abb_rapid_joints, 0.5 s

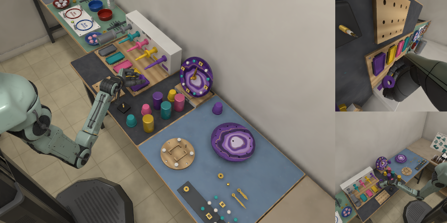R joints -27 5 113 1 -58 -93, 640 240 101, 90 -21 -38, 8 94 -32, 38, tips 20 24 149, 31 81 150, 8 81 150, -13 52 67. Torso joints 604. Base. Camera 131 -614 1210, 36 44 -82, 78 -63 1
MoveAbsJ [-26.7,5.1,113.0,1.1,-57.9,-93.1], vmax, fine, tool0;
g_MoveTo 38.3;
Set_thumb [19.9,24.0,148.9];
Set_index [30.7,81.3,149.9];
Set_middle [8.1,81.5,149.8];
Set_ring [-13.5,52.0,67.0];
Set_torso [604.0];
Set_base [0.0,0.0,0.0];

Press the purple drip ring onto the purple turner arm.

MoveAbsJ [-28.1,2.2,109.4,4.1,-42.4,-121.2], vmax, fine, tool0;
g_MoveTo 23.6;
Set_thumb [21.0,38.0,146.9];
Set_index [29.6,74.3,149.0];
Set_middle [8.1,74.5,147.8];
Set_ring [-13.5,52.1,67.0];
